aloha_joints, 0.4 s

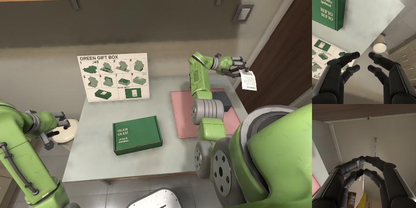R joints 27 23 49 24 -46 -107 118, 464 -675 299, -40 -90 -17, -7 -16 98, 0, tips 18 -4 146, 18 9 146, -18 6 146, -18 -7 146. L joints 7 -28 80 86 65 -145 -22, 500 220 273, 44 -6 -89, -18 97 -15, 20, tips 19 18 147, 18 -18 146, -18 -18 146, -18 18 147. Torso joints 735. Base. Head -23 53. Camera 101 -30 774, 56 -24 -80, -39 -92 0
[0.123, -0.483, 1.391, 1.494, 1.135, -2.537, -0.389, 0.16, 0.019, 0.018, 0.147, 0.018, -0.018, 0.146, -0.018, -0.018, 0.146, -0.018, 0.018, 0.147, 0.478, 0.408, 0.848, 0.417, -0.801, -1.860, 2.057, 0.00, 0.018, -0.004, 0.146, 0.018, 0.009, 0.146, -0.018, 0.006, 0.146, -0.018, -0.007, 0.146, 0.735, 0.000, 0.000, 0.000, -0.401, 0.921]

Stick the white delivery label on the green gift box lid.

[0.123, -0.482, 1.390, 1.493, 1.135, -2.537, -0.389, 0.16, 0.019, 0.017, 0.147, 0.018, -0.018, 0.146, -0.018, -0.017, 0.147, -0.018, 0.018, 0.147, 0.478, 0.410, 0.846, 0.416, -0.801, -1.860, 2.058, 0.00, 0.018, -0.001, 0.145, 0.018, 0.005, 0.145, -0.018, 0.002, 0.145, -0.018, -0.003, 0.144, 0.735, -0.009, 0.001, -0.036, -0.400, 0.921]
